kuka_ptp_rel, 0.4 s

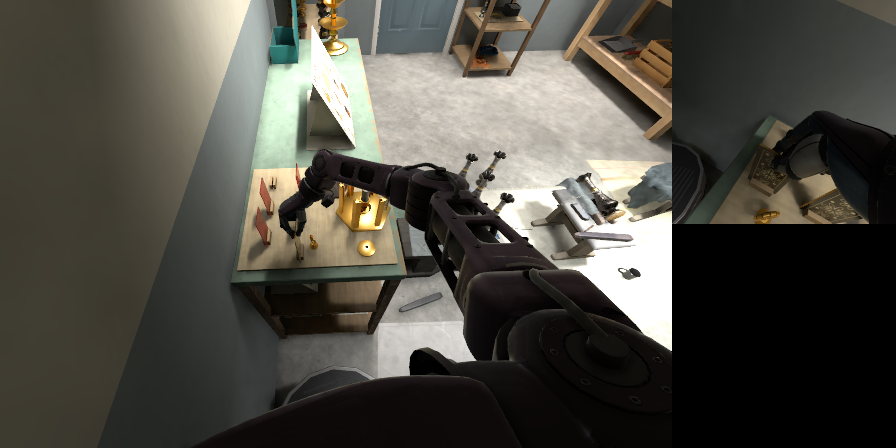R joints 61 23 -82 55 113 -61 -54, 505 -36 124, -33 8 -94, 25 97 0, 0, tips 13 32 104, 20 43 106, 5 43 105, -9 34 55, -18 33 50. Torso joints 809. Base. Head -18 56. Camera 119 -24 718, 53 -17 -83, -31 -95 0

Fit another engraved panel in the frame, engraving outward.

PTP_REL {A1 0.96, A2 1.30, A3 0.03, A4 2.77, A5 -0.36, A6 -0.22, A7 2.09}
SET_thumb({thumb_x 4.9, thumb_y 23.0, thumb_z -16.9})
SET_index({index_x -3.1, index_y -12.5, index_z -7.3})
SET_middle({middle_x -1.8, middle_y -11.9, middle_z -8.4})
SET_ring({ring_x 0.1, ring_y -0.2, ring_z -3.7})
SET_little({little_x 1.3, little_y 0.1, little_z -3.5})
